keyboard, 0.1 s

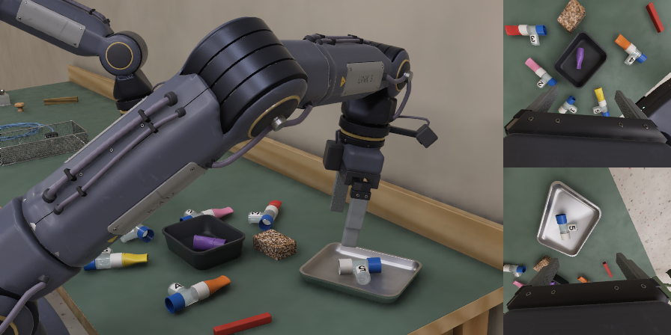R 113 382 838, -20 98 0, 1 0 -100, 110. L -176 371 1002, 17 98 -6, -31 0 -95, 109. Camera 509, -2 33 94, 100 5 0

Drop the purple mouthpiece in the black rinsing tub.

esc
